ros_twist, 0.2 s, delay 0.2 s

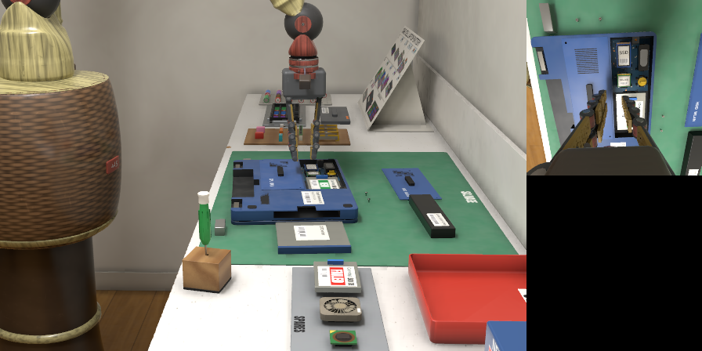R 614 104 84, 1 0 -100, 96 27 1, 28. Base. Camera 939 -1522 511, -24 93 -28, 97 25 -1

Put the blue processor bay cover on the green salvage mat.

twist: {linear: {x: -0.051, y: -0.015, z: -0.038}, angular: {x: 0.00, y: 0.00, z: 0.00}}
gripper: {position: 0.028}
cmd_vel: {linear: {x: 0.000, y: 0.000}, angular: {z: 0.00}}
